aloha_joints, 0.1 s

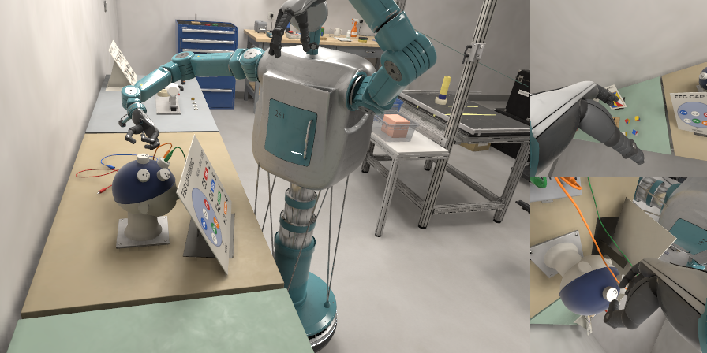R joints 61 75 -73 87 -27 57 -9, 501 -325 256, 79 54 -28, -61 73 -31, 16, tips 17 25 107, 17 69 108, 7 43 75. L joints 129 36 -63 92 88 -115 55, 428 194 646, 0 0 -100, -100 0 0, 96, tips 15 12 123, 21 -106 124, 4 -106 125. Torso joints 352. Base. Camera 1191 763 793, -70 -56 -45, -65 75 8
[2.255, 0.636, -1.099, 1.610, 1.542, -2.010, 0.959, 1.00, 0.015, 0.012, 0.123, 0.021, -0.106, 0.124, 0.004, -0.106, 0.125, 1.070, 1.314, -1.274, 1.519, -0.463, 1.002, -0.164, 0.17, 0.017, 0.025, 0.107, 0.017, 0.069, 0.108, 0.007, 0.043, 0.075, 0.352, 0.000, 0.000, 0.000]

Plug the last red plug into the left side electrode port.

[2.255, 0.636, -1.099, 1.610, 1.542, -2.010, 0.959, 1.00, 0.015, 0.012, 0.123, 0.021, -0.106, 0.124, 0.004, -0.106, 0.125, 1.060, 1.305, -1.275, 1.492, -0.412, 0.955, -0.071, 0.17, 0.017, 0.025, 0.107, 0.017, 0.070, 0.108, 0.007, 0.043, 0.075, 0.352, 0.000, 0.000, 0.000]
